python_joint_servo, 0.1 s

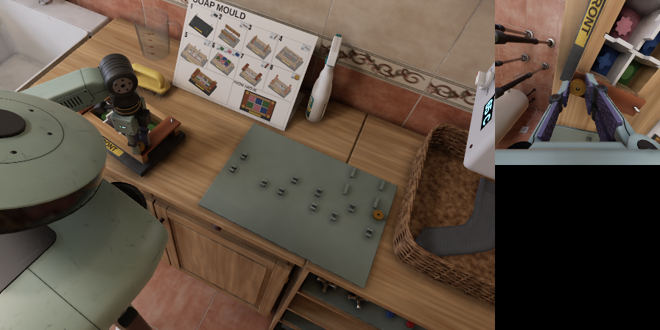R joints -112 107 57 135 55 100 -142, 443 172 99, 0 0 -100, 93 37 0, 25. Torso joints 602. Base. Camera 71 -371 911, 50 27 -82, 56 -82 7
arm.servo_j([-1.961, 1.868, 0.993, 2.348, 0.951, 1.738, -2.483])
arm.gripper.move(0.025)
torso.move(0.602)
base.move(0.000, 0.000, 0.000)

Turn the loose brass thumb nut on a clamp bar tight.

arm.servo_j([-1.936, 1.827, 0.984, 2.351, 0.969, 1.773, -2.037])
arm.gripper.move(0.000)
torso.move(0.604)
